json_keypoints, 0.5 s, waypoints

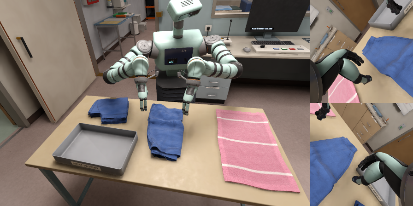R 570 -227 146, -7 1 -100, 100 -7 -7, 30, tips 13 18 105, 18 61 105, 3 60 105. L 606 -27 142, -6 2 -100, -92 38 7, 42, tips 13 -12 105, 18 -66 105, 3 -67 105. Base. Camera 1223 -174 653, -80 0 -60, 3 100 -5
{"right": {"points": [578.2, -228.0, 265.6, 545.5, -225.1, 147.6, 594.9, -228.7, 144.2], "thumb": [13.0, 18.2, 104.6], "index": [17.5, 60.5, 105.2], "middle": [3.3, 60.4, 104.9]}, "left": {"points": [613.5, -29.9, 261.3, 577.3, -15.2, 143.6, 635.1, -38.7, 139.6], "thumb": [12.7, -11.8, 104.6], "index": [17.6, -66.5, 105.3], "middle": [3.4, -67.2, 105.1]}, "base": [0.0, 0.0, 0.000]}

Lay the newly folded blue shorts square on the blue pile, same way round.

{"right": {"points": [559.6, -194.6, 246.4, 540.3, -195.0, 127.0, 570.6, -193.8, 126.0], "thumb": [13.1, 25.8, 103.4], "index": [17.5, 54.6, 104.2], "middle": [3.3, 55.9, 104.9]}, "left": {"points": [593.6, -40.6, 243.6, 570.7, -29.1, 124.4, 608.4, -49.1, 122.9], "thumb": [13.0, -22.7, 104.3], "index": [17.6, -55.6, 105.1], "middle": [3.4, -56.5, 105.0]}, "base": [0.0, -0.1, 0.000]}
